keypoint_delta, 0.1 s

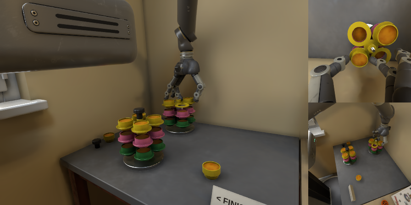R 146 170 840, 0 100 0, -79 0 61, 54, tips 0 -40 176, 30 102 173, 0 37 178, -30 102 173. Camera 324, -2 22 98, 100 8 0

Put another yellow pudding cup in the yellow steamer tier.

R500500500503500497496500503t500499500i500517489m500501500r500518487
